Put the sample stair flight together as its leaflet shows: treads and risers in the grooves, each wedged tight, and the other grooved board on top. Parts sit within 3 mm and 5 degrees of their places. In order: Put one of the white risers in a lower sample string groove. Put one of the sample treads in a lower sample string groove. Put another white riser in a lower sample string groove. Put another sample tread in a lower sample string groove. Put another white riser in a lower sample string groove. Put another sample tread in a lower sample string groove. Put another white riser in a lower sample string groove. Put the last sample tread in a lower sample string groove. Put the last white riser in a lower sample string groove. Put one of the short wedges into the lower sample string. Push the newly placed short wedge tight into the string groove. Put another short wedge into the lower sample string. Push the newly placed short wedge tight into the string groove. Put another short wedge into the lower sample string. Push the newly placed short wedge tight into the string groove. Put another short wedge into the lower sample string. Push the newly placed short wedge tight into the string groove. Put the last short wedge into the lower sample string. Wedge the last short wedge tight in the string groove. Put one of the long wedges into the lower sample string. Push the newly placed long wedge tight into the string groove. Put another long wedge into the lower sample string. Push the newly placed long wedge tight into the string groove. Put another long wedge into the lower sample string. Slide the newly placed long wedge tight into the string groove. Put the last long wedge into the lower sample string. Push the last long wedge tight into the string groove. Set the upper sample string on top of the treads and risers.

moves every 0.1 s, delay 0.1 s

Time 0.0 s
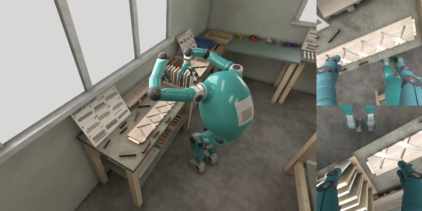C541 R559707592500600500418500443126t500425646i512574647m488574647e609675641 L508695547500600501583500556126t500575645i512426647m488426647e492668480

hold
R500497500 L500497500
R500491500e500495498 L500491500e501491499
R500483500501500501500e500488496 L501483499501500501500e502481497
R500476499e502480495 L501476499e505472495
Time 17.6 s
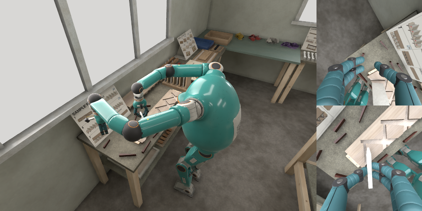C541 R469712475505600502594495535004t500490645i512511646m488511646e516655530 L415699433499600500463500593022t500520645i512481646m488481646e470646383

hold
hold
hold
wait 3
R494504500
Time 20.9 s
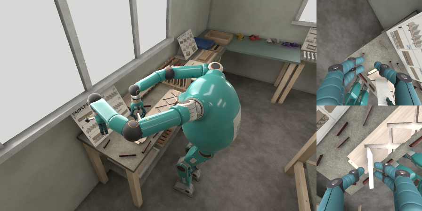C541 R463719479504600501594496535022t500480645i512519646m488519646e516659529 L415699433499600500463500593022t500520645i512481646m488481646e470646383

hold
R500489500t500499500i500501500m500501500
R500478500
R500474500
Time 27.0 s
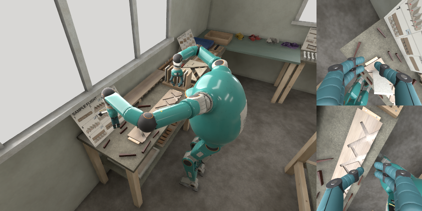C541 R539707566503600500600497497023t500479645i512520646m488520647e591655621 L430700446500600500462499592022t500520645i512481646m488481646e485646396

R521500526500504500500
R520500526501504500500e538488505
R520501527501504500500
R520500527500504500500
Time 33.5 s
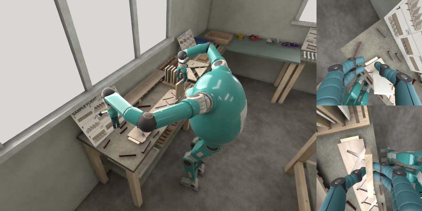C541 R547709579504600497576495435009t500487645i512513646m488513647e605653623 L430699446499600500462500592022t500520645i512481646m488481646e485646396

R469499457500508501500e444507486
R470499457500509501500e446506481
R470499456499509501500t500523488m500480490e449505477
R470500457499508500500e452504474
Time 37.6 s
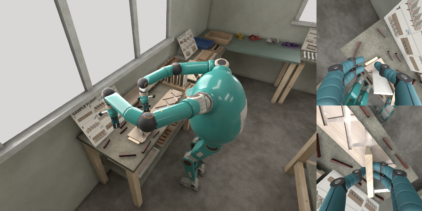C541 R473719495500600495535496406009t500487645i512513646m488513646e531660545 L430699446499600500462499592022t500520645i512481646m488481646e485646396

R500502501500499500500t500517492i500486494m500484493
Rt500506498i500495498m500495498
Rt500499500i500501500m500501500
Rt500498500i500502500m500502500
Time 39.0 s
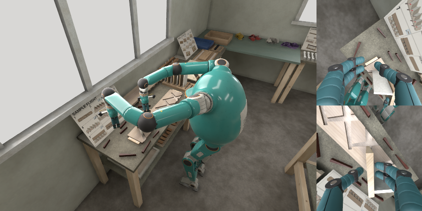C541 R473719495500600495535496407026t500478645i512521646m488521647e531660545 L430699446499600500462500592022t500520645i512481646m488481646e485646396

R499472499t500502499i500498499m500497499
R500476501t500510496i500491497m500491497
R507485511500498500500t500498502i500500501m500501501
R514495522500497500500t500504499i500497499m500496499
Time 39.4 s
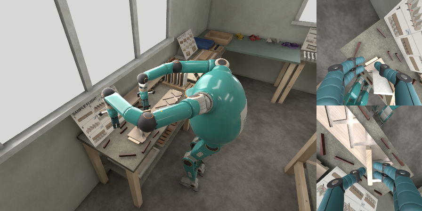C541 R473709495500600495535496407016t500484643i512517645m488516645e531655545 L430699446499600500462499592022t500520645i512481646m488481646e485646396

R518500528500498500500t500509497i500493498m500492498e505500540
R519500527500498500500t500497501i500502501m500503501
R519500526500497499500t500494503m500505502
R519500526500497499500
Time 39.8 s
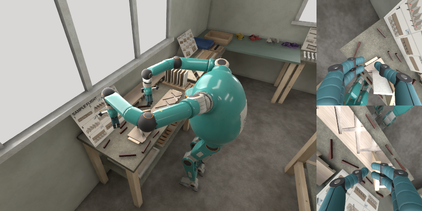C541 R480707506499600495539496408004t500490642i512512644m488511644e533654562 L430699446499600500462499592022t500520645i512481646m488481646e485645396

R519500527501497499500
R519500527
R518500526500498499500
R519501526500497500500
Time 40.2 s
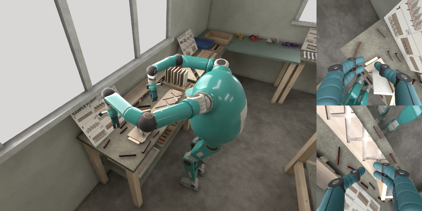C541 R490707519500600496543496410018t500482646i512517646m488517647e539657579 L430699446499600500462499592022t500520645i512481646m488481646e485646396

R519501526500497500500
R518500526500497499500e516498527
R518500526
R519500527501498500500
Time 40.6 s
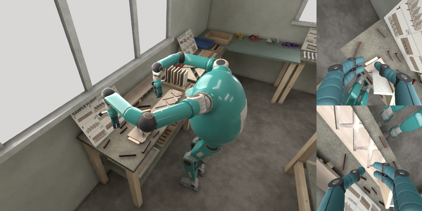C541 R498707531500600496547496412018t500482646i512517646m488517647e547657592 L430700446500600500462500592022t500520645i512481646m488481646e485646396

R519500526501497500500
R519501526500497499500
R519501526500498499500
R518500527500498500500
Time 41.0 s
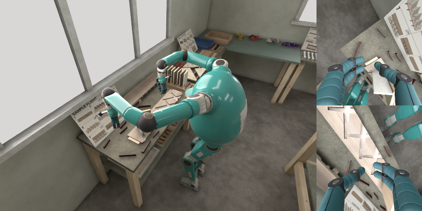C541 R507708543501600496550496414018t500482646i512517646m488517647e556657602 L430699446499600500462499592022t500520645i512481646m488481646e485646396

R518500527500497500500
R519501526
R519501526501498499500
R518500526501497499500
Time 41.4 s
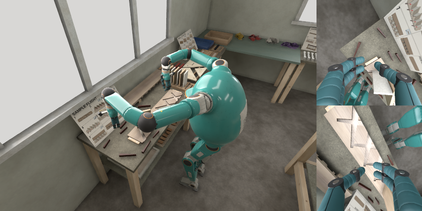C541 R514708553500600496553497415018t500482646i512517646m488517647e565658609 L430699446499600500462499592022t500520645i512481646m488481646e485646396

R519500526500497500500
R518501524500498500500e528495514
R511501515
R503500505
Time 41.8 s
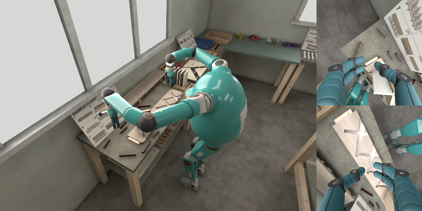C541 R523708565501600497556497417018t500482646i512517646m488517647e578656616 L430699446499600500462499592022t500520645i512481646m488481646e485645396

hold
hold
hold
hold
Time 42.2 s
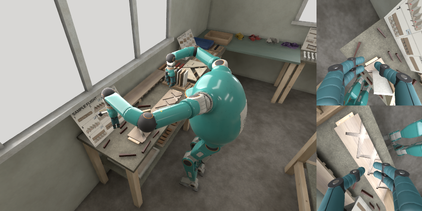C541 R523708566501600497556497417018t500482646i512517646m488517647e578656617 L430699446500600500462500592022t500520645i512481646m488481646e485646396

R508500511500499500500
R516500523500497500500
R519501527500497500500
R519500527500498500500
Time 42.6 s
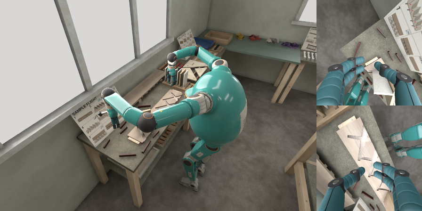C541 R526708571501600497558497418018t500482646i512517646m488517647e584656619 L430699446499600500462499592022t500520645i512481646m488481646e485646396

R519500526500498500500
R519501526501497500500
R519501526501497500500
R518500527500498500500
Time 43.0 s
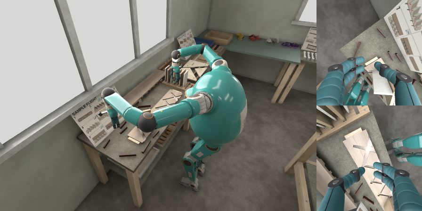C541 R535708582501600497561497421018t500482646i512517646m488517647e598654623 L430699446499600500462499592022t500520645i512481646m488481646e485646396

R518500527500498500500
R518501526501497500500
R519501526501497500500
R519500526500497500500
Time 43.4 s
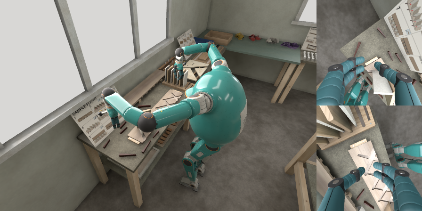C541 R544709596501600498564498424018t500482646i512517646m488517647e615650623 L430699446499600500462499592022t500520645i512481646m488481646e485646396

R519500527500497500500
R518500527500497500500
R518500527500497500500
R519501526501497500500
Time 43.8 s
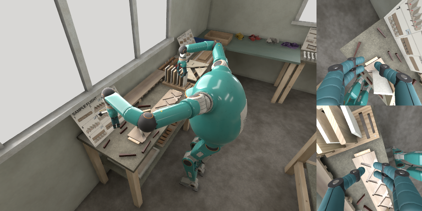C541 R552709606501600498567498426018t500482646i512517646m488517647e624647622 L430699446499600500462499592022t500520645i512481646m488481646e485646396

R519501527501497500500
R518500526501497500500
R518500527501497500500
R518500527500497500500
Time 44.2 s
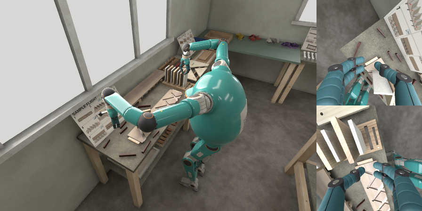C541 R560709618501600499571498430018t500482646i512517646m488517647e634643619 L430699446499600500462499592022t500520645i512481646m488481646e485646396

R518501527500496500500
R515501525501494500500
R505500517501491500500
R496500509501488500500
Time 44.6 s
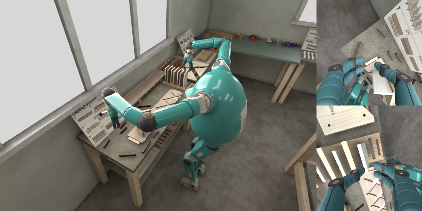C541 R568709631501600499577499436018t500482646i512517646m488517647e640639617 L430699446499600500462499592022t500520645i512481646m488481646e485646396

R496504508502488500500
R500507510501491500500
R502505507
hold
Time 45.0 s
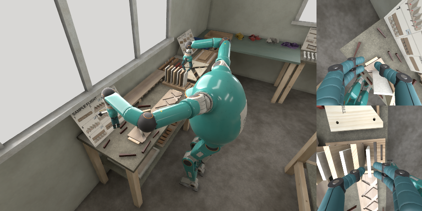C541 R567711634501600500585499448018t500482646i512517646m488517647e638641618 L430699446499600500462500592022t500520645i512481646m488481646e485646396

R500500500501500500500
hold
hold
hold
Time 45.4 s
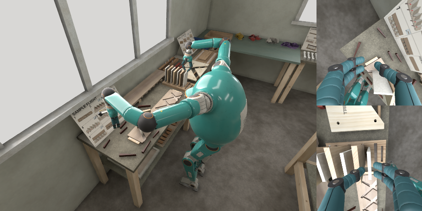C541 R567711635501600501586500448018t500482646i512517646m488517647e638641618 L430699446499600500462500592022t500520645i512481646m488481646e485646396

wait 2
R501506499
R502512499
R502513499
R501512500
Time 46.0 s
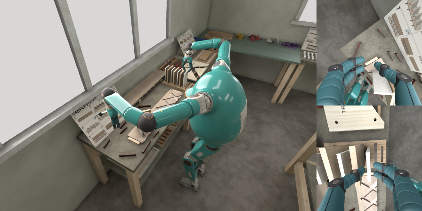C541 R568715634501600501586500448018t500482646i512517646m488517647e639641618 L430699446499600500462500592022t500520645i512481646m488481646e485646396

R500511500
R500508500
R500504500
R500502500
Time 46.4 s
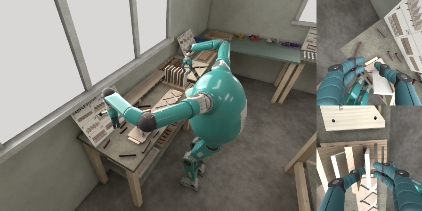C541 R568719634501600501586500449018t500482646i512517646m488517647e638642618 L430699446499600500462500592022t500520645i512481646m488481646e485646396

hold
hold
R499500500t500505500i500497501m500496500
R498500501t500506500i500496501m500495500
Ri500495500m500495500e498497500
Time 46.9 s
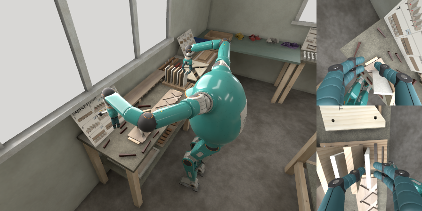C541 R567719634501600501586500448015t500484646i512516647m488516647e638643618 L430699446499600500462499592022t500520645i512481646m488481646e485646396

Rt500506500i500494500m500495500
R499499500t500506500i500494500m500495500
Rt500501500i500497500m500499500
Rt500509495i500492496m500492496
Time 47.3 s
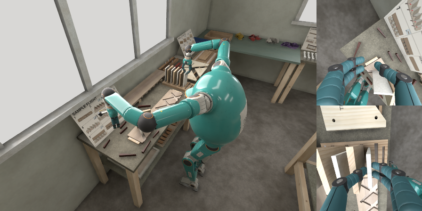C541 R567719635501600501586500448007t500488646i512512648m488512647e637642618 L430699446499600500462499592022t500520645i512481646m488481646e485646396

Rt500519490i500486493m500485493
R500499500t500526485i500481490m500480490
R502490498499499500500
R503481494i500481491
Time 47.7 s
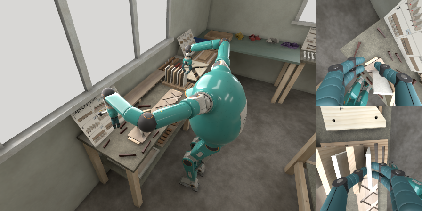C541 R567719635501600501586500448004t500489645i512511647m488511646e637642618 L430699446499600500462500592022t500520645i512481646m488481646e485646396

R500478486499500499500
R496480477499500497500
R487488466499500497500
R479497457
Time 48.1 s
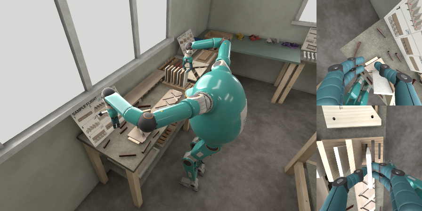C541 R566709627503600499586497449004t500490645i512511646m488511646e637640618 L430699446499600500462499592022t500520645i512481646m488481646e485646396

R476500453499500499500
R476500453499499499500
R475500453499495499500
R473500454499492500500e459515507
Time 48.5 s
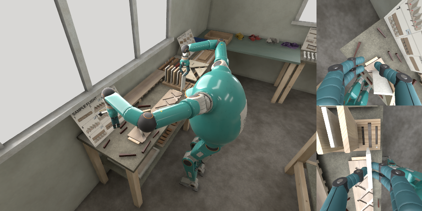C541 R556709606505600499587495451004t500490645i512511646m488511646e624647622 L430699446499600500462500592022t500520645i512481646m488481646e485646396

R473500455499490500500e455512504
R472500454499489500500
R472501454499488500500
R472499455500488500500
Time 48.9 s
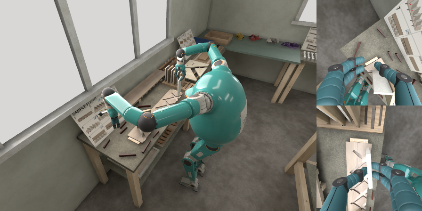C541 R545709588505600498593494463004t500490645i512511646m488511646e608652624 L430699446500600500462500592022t500520645i512481646m488481646e485646396

R472500454500488500500
R472500455499488500500
R472500454499488501500
R472500455500488501500
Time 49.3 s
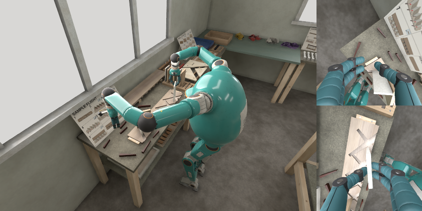C541 R532709568506600499598494481004t500490645i512511647m488511646e584658619 L430699446499600500462500592022t500520645i512481646m488481646e485646396

R472500455500488500500
R472499455500489500500e454499469
R472500454499489501500
R472500454499488501500
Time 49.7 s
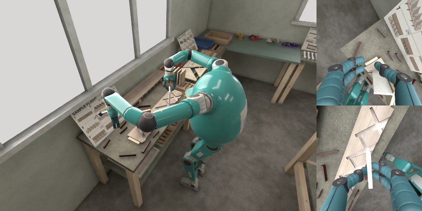C541 R518709545506600500600494501004t500490645i512511646m488511646e557659602 L430699446499600500462500592022t500520645i512481646m488481646e485646396

R473499455500488500500
R472499455500488501500
R472500455499488501500
R472500455499488501500
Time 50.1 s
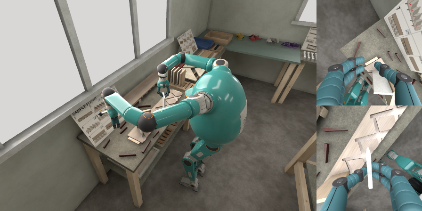C541 R507709527505600501598494517004t500490645i512511647m488511646e545659588 L430699446499600500462500592022t500520645i512481646m488481646e485646396

R470501458500490501500
R468503462500491501500
R470505473
R475506485499498501500
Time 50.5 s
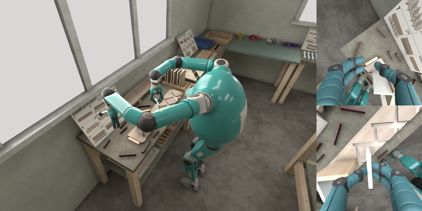C541 R492710507505600502594494534004t500490645i512511647m488511646e533658564 L430699446499600500462500592022t500520645i512481646m488481646e485646396

R485504494
R495501499
hold
hold
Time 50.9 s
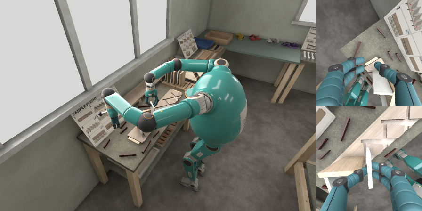C541 R486712504505600501594495535004t500490645i512511647m488511646e533659560 L430699446499600500462500592022t500520645i512481646m488481646e485646396

hold
hold
hold
R495504499501501500500
R490509498501502500500
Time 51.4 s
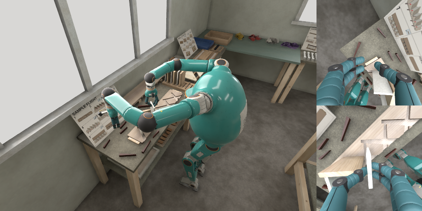C541 R486712504504600501594496535004t500490645i512511647m488511646e532659559 L430699446499600500462500592022t500520645i512481646m488481646e485646396

R491511498
R495510500
R497507503
R497505506
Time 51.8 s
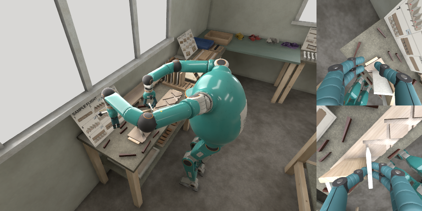C541 R483717504505600502594495533004t500490645i512511647m488511646e532661557 L430699446499600500462500592022t500520645i512481646m488481646e485646396

R496502508t500523487i500480490m500480491e501497503
R496501509e501496504
R497501506
R498504503
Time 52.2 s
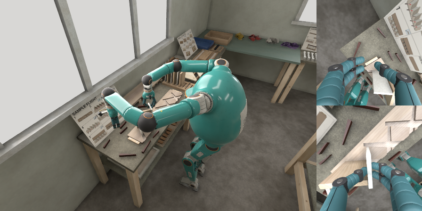C541 R481718507504600502594495533004t500490645i512511646m488511646e532660559 L430699446499600500462499592022t500520645i512481646m488481646e485646396

R498503502
R500502501
R500501500
hold
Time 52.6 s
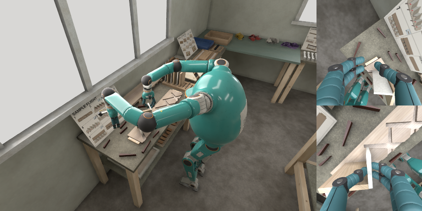C541 R481719508504600502594495533004t500490645i512511646m488511646e532661559 L430699446499600500462500592022t500520645i512481646m488481646e485646396

hold
Rt500518491i500485493m500485493
Rt500506497i500495498m500495498
Rt500499500i500501500m500501500
Rt500498500i500502500m500502500
Rt500497500i500503500m500503500
Rt500496500i500504500m500504500
Rt500493500i500506500m500506500
hold
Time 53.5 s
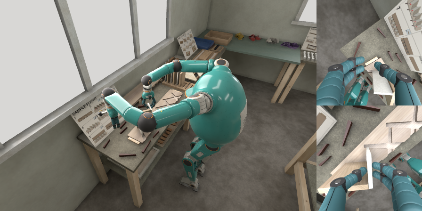C541 R481719508504600502594495533013t500485645i512515647m488515647e532661559 L430699446499600500462500592022t500520645i512481646m488481646e485646396

Rm500503500
hold
hold
hold
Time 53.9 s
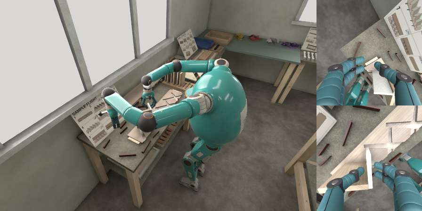C541 R481719508504600502594495533022t500480645i512519647m488519647e532661559 L430699446499600500462500592022t500520645i512481646m488481646e485646396

hold
R500489500t500499500i500501500m500501500
R500478500
R500474500
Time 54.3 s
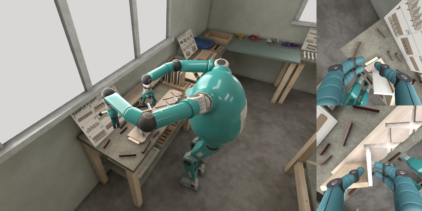C541 R481716508504600502594495533022t500480645i512519647m488519647e532660559 L430699446499600500462500592022t500520645i512481646m488481646e485646396

R501477500
R500486499
hold
R500500500
